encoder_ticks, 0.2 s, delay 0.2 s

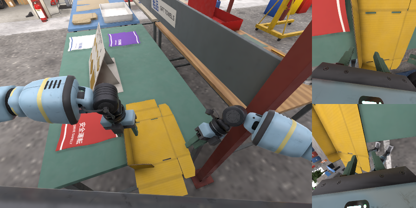R joints 69 46 -74 98 96 -63 23, 414 -136 839, -17 57 -80, 24 -77 -60, 44. L joints 97 40 -99 112 -103 71 -104, 426 132 896, 4 -14 -99, 4 -99 15, 60. Torso joints 476. Base. Camera 143 4 1395, 66 3 -75, 5 -100 0
2828,2570,1203,3165,3141,1327,2306,44,3152,2502,927,3321,878,2851,865,60,476,0,0,2048

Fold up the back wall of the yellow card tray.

2823,2566,1202,3156,3139,1330,2300,44,3158,2471,925,3300,879,2844,734,68,476,0,0,2048
